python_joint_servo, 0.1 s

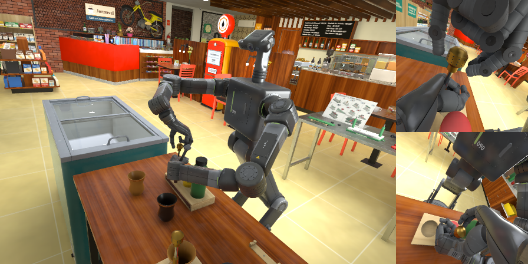R joints 91 11 -95 79 127 -93 -102, 369 12 235, 3 0 -100, -98 19 -3, 38, tips 15 20 125, 24 73 125, 6 73 126, -10 41 66, -22 39 59. L joints 52 31 -77 84 129 -60 -22, 314 -14 119, -79 -36 -51, -40 92 -3, 0, tips 35 -65 102, 21 -42 63, 5 -40 64, -10 -38 59, -23 -38 56. Torso joints 369. Base. Camera 705 893 703, -40 -83 -38, -91 39 10
right.servo_j([1.594, 0.191, -1.657, 1.376, 2.214, -1.618, -1.783])
right.gripper.move(0.038)
right.move_thumb(0.015, 0.020, 0.125)
right.move_index(0.024, 0.073, 0.125)
right.move_middle(0.006, 0.073, 0.126)
right.move_ring(-0.010, 0.041, 0.066)
right.move_little(-0.022, 0.039, 0.059)
left.servo_j([0.899, 0.547, -1.352, 1.471, 2.245, -1.051, -0.379])
left.gripper.move(0.000)
left.move_thumb(0.035, -0.065, 0.102)
left.move_index(0.021, -0.042, 0.063)
left.move_middle(0.005, -0.040, 0.064)
left.move_ring(-0.010, -0.038, 0.059)
left.move_little(-0.023, -0.038, 0.056)
torso.move(0.369)
base.move(0.000, 0.000, 0.000)

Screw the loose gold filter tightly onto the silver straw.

right.servo_j([1.628, 0.056, -1.704, 1.306, 2.140, -1.823, -2.145])
right.move_index(0.024, 0.072, 0.125)
right.move_ring(-0.010, 0.041, 0.065)
right.move_little(-0.021, 0.039, 0.059)
left.servo_j([0.893, 0.548, -1.359, 1.468, 2.215, -1.038, -0.409])
left.move_thumb(0.035, -0.065, 0.101)
left.move_ring(-0.010, -0.039, 0.059)
left.move_little(-0.026, -0.039, 0.049)
